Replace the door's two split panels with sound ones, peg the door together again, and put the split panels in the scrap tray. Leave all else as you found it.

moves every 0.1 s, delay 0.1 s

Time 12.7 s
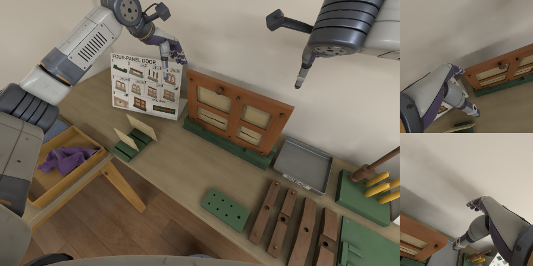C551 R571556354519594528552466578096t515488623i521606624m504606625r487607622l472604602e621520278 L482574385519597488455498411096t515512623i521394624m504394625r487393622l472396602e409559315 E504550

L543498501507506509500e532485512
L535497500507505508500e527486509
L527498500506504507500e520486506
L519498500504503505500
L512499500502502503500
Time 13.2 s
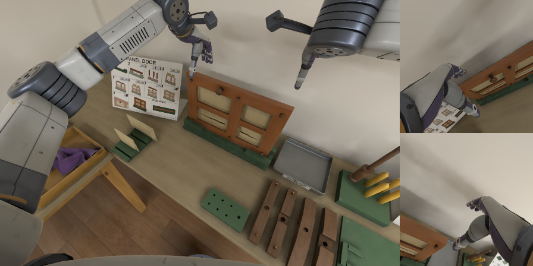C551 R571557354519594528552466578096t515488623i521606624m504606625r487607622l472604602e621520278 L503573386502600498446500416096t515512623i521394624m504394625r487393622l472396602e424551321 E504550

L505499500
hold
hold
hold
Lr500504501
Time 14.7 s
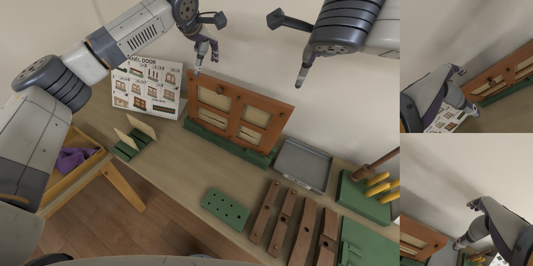C551 R571556354519594528552466578096t515488623i521606624m504606625r487607622l472604602e621519277 L506572386500600500444500417096t515512623i523394624m506394625r490460569l479461561e427549321 E504550

Ri495500500m501445471r501442481l504457504
Ri495500500m502452457r502440455l507438480
Rm502474462r503463450l505451456
Rm501493480r501490468l503479458
Rm501497492r501499489
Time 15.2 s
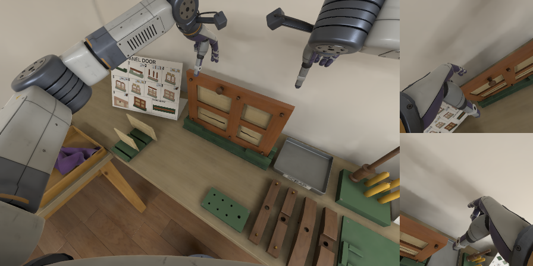C551 R571556354519594528552466578072t515488623i515605624m506545585r490540581l478541584e621519277 L506572386500600500444500417096t515512623i523394624m506394625r490460566l479461559e427549321 E504550

Rm500500495l501500495
Rr500500498l501500498
Rr500501496l500501497
Rr500500498l500500498
Rr500500498l500500498
Rr500500499
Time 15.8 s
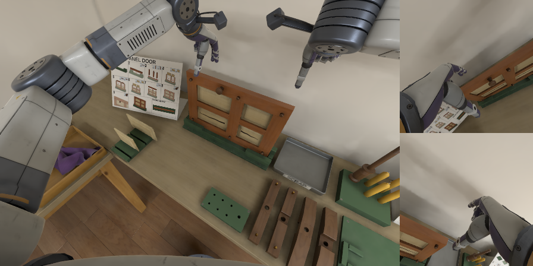C551 R571556354519594528552466578072t515488623i515605624m506544575r490540567l479539560e621519277 L506572386500600500444500417096t515512623i523394624m506394625r490460566l479461559e427549321 E504550

hold
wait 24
Re502512505
Re503523509
Re504529510
Re502530510
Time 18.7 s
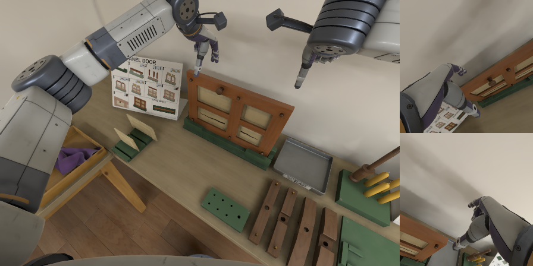C551 R571556354519594528552466578072t515488623i515605624m506544575r490540566l479539560e622524279 L506572386500600500444500417096t515512623i523394624m506394625r490460566l479461559e427549322 E504550

Re501531510
Re499530510
R499500500e496529511
Re496529510
Re495531510
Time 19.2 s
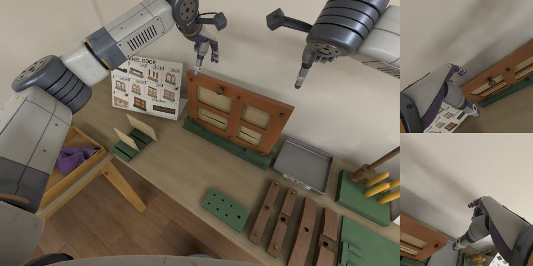C551 R571556354519594528552466578072t515488623i515605624m506544575r490540566l479539560e622539284 L506572386500600500444500417096t515512623i523394624m506394625r490460566l479461559e427549321 E504550

Rt500503501i500494502e494529510 Lt500497501i501504501m500504500
R499505499503500498500t500512501i500482498 L504506505t500488501i500515501m500512500
R497510496507500495500i500484498 L508512511m500512500
R496516494511500492500t500511500i500489493 L512522517t500488500i500511500m500512500
R495521492514500490500t500509496i501488484 L514529520t500489500i500511500m500512500
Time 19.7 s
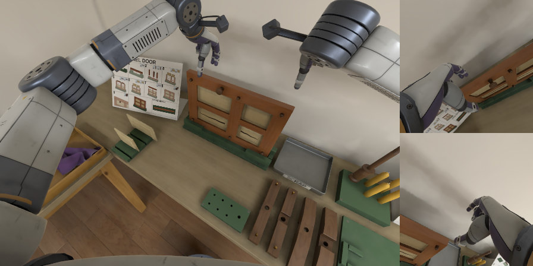C551 R571558353523591534550459576052t515499624i515588623m506544575r490540566l479539560e620550287 L508575389500600499444499417079t515501624i523409625m506405625r490460566l479461559e430550322 E504550

R495524491516500490500t500511489i501489486 L511533516t500487500i500512500m500512500
R494525491517500489500t500512483i501490490 L506533509t500487500i500511500m500512500
R494524491516500489500t500510486i501491498 L501528503t500490500i500505500m500505500
R492523492516500490500t501512492i501495500e496528500 L499522500t500497500i500504500m501505500
R493523492516500490500t501511497i500495500e493545496 L499514500t500498500m501504500
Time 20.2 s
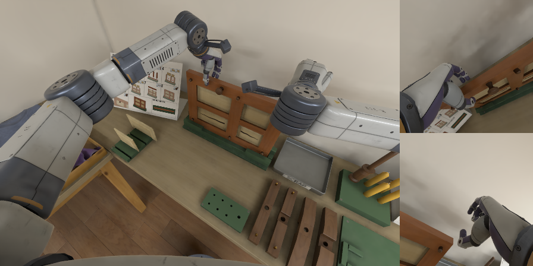C551 R569569350538573557540431561026t516516608i517571608m506544575r490540566l479539560e620558286 L511591395500600499444499417047t515484624i523423626m506421625r490460566l479461559e436557322 E504550

R495525492516500489500t501508500i500499500e493548492 L500510500t500498500i500502500m500502500
R496525492516500489500t500501499i501495498m500500498r500500499l500500499e494538491 L501505501t500490499i500506499m500505499r500499498l500499498
R495526492517500489500t500498500i500497500m500499500r500501500l500501500e494529493 Lt500497500i500502500m500502500r500500499l501500500
R495526492517500489500t500501500e493529491 Lt500501500i500499500m500501500
R494526493518500488500t501503500m500500501l500500501e493533488 Lm500498500r500500501l500500501
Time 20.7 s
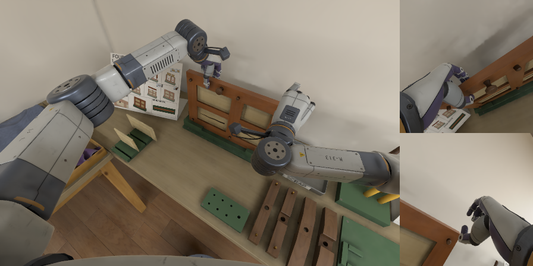C551 R566581346549546574525411538016t517524606i517566607m506543574r490540566l479539559e617577283 L511594395500600500444500417036t515478624i523428625m507426625r490460565l479461559e435559322 E504550

R495526494517500488500t501504500e492534485
R497526494517500489500t500506498i501493497m500501498r500500498l500500499e492531485 Lm500499500
R498523496515500490500t500502500i500499500m500501500r500499500l501500500e493526486
R499521498513500491500t500503499i500496499m500500499r500500499l500500499e493522487
R500517502511500493500t500498501i499503501m500500501r500500501l500500501e494519488
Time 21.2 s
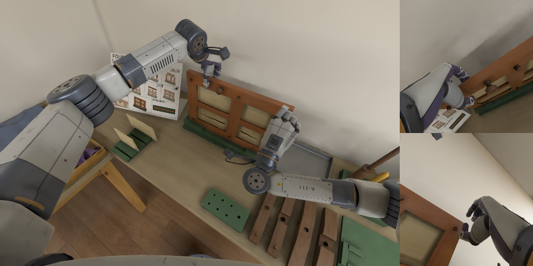C551 R564592344555513582507401511009t517530606i518563607m506544573r490540566l479539559e614593276 L511594395500600500444500417042t515481624i523425625m506424625r490460566l478461559e435559322 E504550

R503514504510500494500e495516489
R505510507508500495500t500498501e496513491
R507506509506500496500e498507494
R507503510504500497500e499504496
R505501508l500500499e499504496
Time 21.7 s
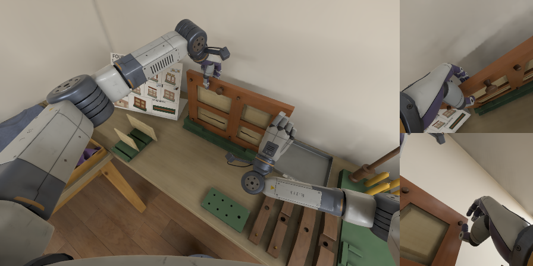C551 R566597347556496583498400497011t517528606i517565607m506544574r490540566l479539560e611600271 L511594395500600500444500417042t515482624i523425625m506424625r490460566l478461559e435560322 E504550

R503500505e500503496
R502500502
R501500501
hold
hold
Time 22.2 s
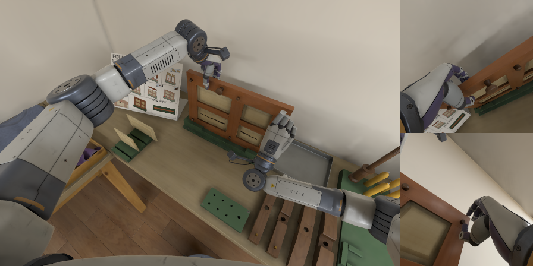C551 R568597349556495583497400496011t517528607i517565607m506544574r490540566l478539559e611601270 L511595395500600500444500417042t515482624i523425625m506424625r490460566l478461559e435560322 E504550

Lt501492500i498508500m498507500
Lt501484501i499507501m497507502
Lt501484501i499507501m498507502
Lt501488500i499507501m499508501
Lt501489498i499507500m500510499
Lt502483496i499508500m500510499
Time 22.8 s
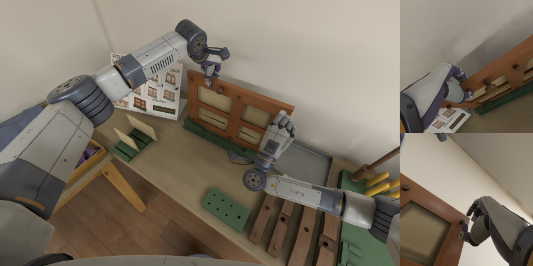C551 R568597349556495583497400496011t517528607i517565607m506544574r490540566l478539559e611601270 L511595395500600500444500417021t516468626i522432627m504432627r490460566l478461559e436560322 E504550

Lt502479494i499510498m500512497
Lt501477493m500512496
hold
Lt500476493i500510498
Lt500475492
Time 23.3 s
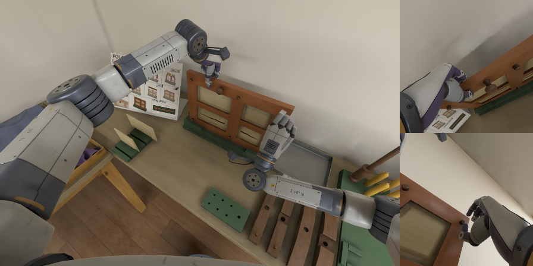C551 R568597349556495583497400496011t517528607i517565607m506544574r490540566l478539559e611601270 L511594395500600500444500417019t515468626i521434628m503434628r490460566l478461559e435560322 E504550

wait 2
R504500506e500503497
R508499512e500505494
R510499515
R508500513
R506500510
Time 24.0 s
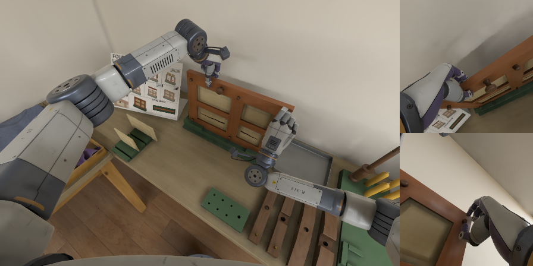C551 R570597353556495583497400496011t517528607i517565607m506544574r490540566l478539559e611602269 L511594395500600500444500417018t515468626i522434628m503434628r490460566l478461559e435559322 E504550

R504500507
R503500504
L500502499500500500500
Rt501499501
hold
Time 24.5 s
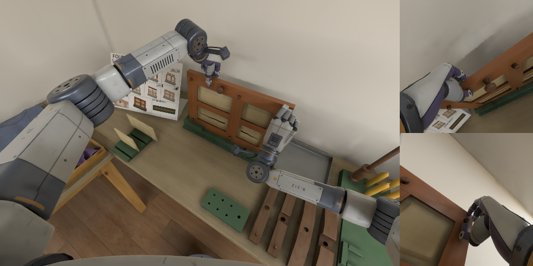C551 R572597355555495583497400496011t517529606i517565607m506544574r490540566l478539559e611602269 L511594395500600500444500417018t515466626i522432628m502433629r490460566l478461559e435559322 E504550

hold
Rt501504501i501496500
hold
Ri500496501
Rt500502501i500496501
Rt500502501i500495500
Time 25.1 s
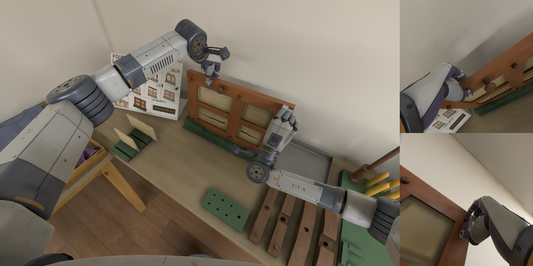C551 R572597355555495583497400496005t517532606i518561608m506544574r490540566l478539559e611602269 L511594395500600500444501417018t515466626i522432628m502433629r490460566l478461559e435560322 E504550

Rt500498501i501494500
Rt500496501i500497500 L499502500
Rt501505497i501494496m500500499r500500499l501500499
Rt502514494i503488492m500500497r500500497l501500497
Rt503520490i504484488
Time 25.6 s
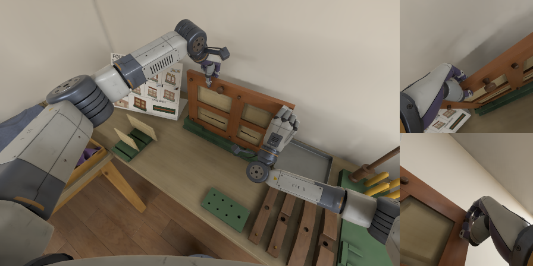C551 R572597355555495583497400496002t518533605i519557607m506544573r490540566l479539559e611602269 L511594395500600500444500417018t515466626i522432628m502433629r490460566l478461559e435560322 E504550

R500500500t502518491m500500497r500500497
R497500496501500499500t502519490i504482488m500500497r500500497l500500498e498504496
R495500493502500499500m500500497l500500498e497507494
R495500492503500499500m500500497r500500497l501501498e497508493
R495499493503500499500m500500497r500500497l501501498e497507495
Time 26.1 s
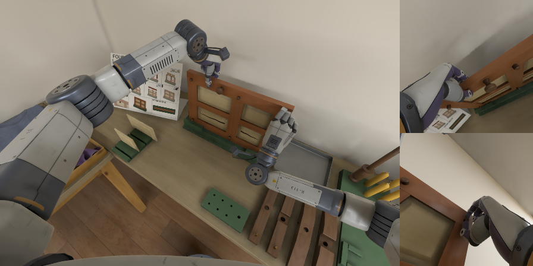C551 R571597353555493583496400494001t518534606i518557608m506544568r491540561l479539555e610603268 L511594395500600500444500417018t515466626i522433628m502433629r490460566l478461559e435560322 E504550

R496500494502500498500
R497500495502500498500m500500497r499501497l500500498
R497499496
R497499496
R497499496t502519488m500501498r500501499l500501499
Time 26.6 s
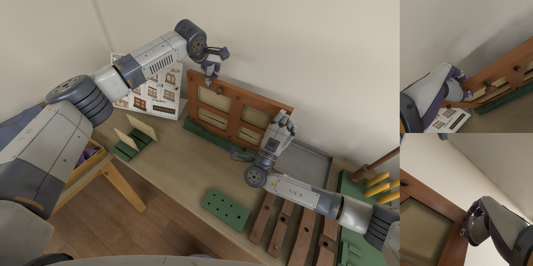C551 R569597351555490583494401492001t518534606i519557609m506544564r490541557l479540552e609605266 L511594395500600500444500417019t514468626i522435628m503434628r490460566l478461559e435560322 E504550

R497500495
R497500495
R496499495r500501499l500501499
R496500495
R496500495e498506493
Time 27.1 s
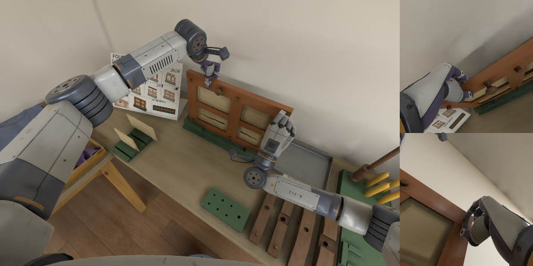C551 R569597350555489582494401491002t518534607i519556609m506545563r490542556l478542551e609605266 L511594394500600500444500417019t514470627i522437628m503436628r490460566l478461559e435560322 E504550

R496500494e497508491
R495500494e498507492
R495500494
R496500494 L501501502t499485495
R496500494 Lt499483494
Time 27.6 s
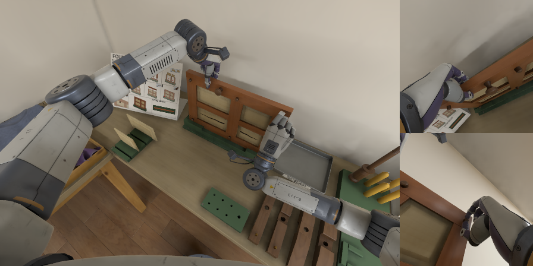C551 R568597349555489582494401491002t518534607i519557609m506545563r490542556l478542551e608608264 L511594395500600500444500417019t514470627i522437627m503437628r490460566l478461559e435560322 E504550

R496499494 Lt498481493
R495499493 Lt500475492
R492500489499500501500 Lt501468489
R489501484497500502500 Lt501468489
R484502478493500505500e494513484
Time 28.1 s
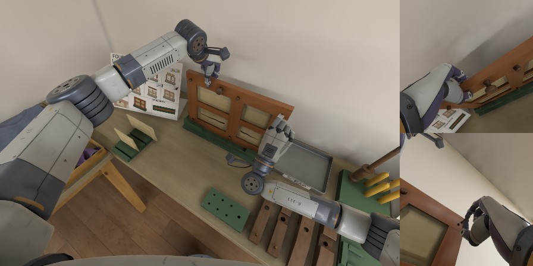C551 R565597345555491583495400492002t518534607i519557609m506545563r490542556l478542551e608609262 L511594395500600500444500417018t513468625i522435628m502435628r490460566l478461559e435560322 E504550

R482503474488500508500e491517479
R480506473485500510500
R480510474484500511500
R481514475483500511500e481520477
R481516476483500511500e477523472 L500501501
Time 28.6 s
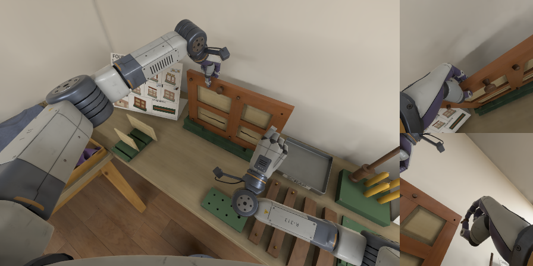C551 R556601332555518582510402515002t518534607i519557609m506545563r490542556l478542551e604616254 L511594395500600500444500417018t513466625i522433628m502433628r490460566l478461559e435560322 E504550

R482517476483500511500e473524468
R482518478483500511500e474520473
R483520480483500511500e474517473
R484522481483500512500e472515470
R486524481483500512500e474512472
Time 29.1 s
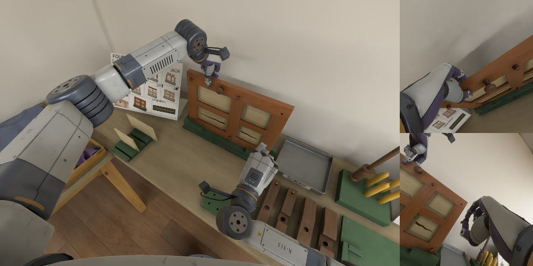C551 R547612320548552571529415543002t518534607i519557609m506545563r490542556l478542551e591627240 L511594395500600500444500417018t513466625i522433628m502433629r490460566l478461559e435560322 E504550

R486525482484500511500e477509477
R487526483483500511500e475508473
R488526485483500511500e475507473
R489527485483500512500
R489529486483500511500
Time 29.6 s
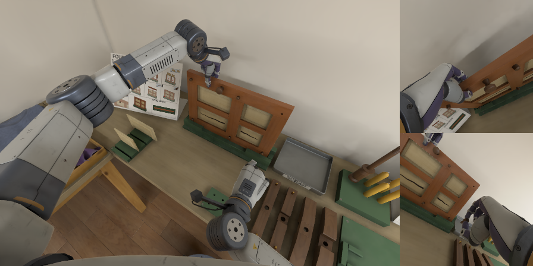C551 R539626311534579551543438565002t518534607i519557609m506545563r490542556l478542551e578631226 L511594395500600500444500417018t513466625i522433628m502433629r490460566l478461559e435560322 E504550

R490530487483500511500
R490530488483500511500
R491530489483500512500e491501492
R492531490483500512500e493500494
R494533492483500511500e495500495
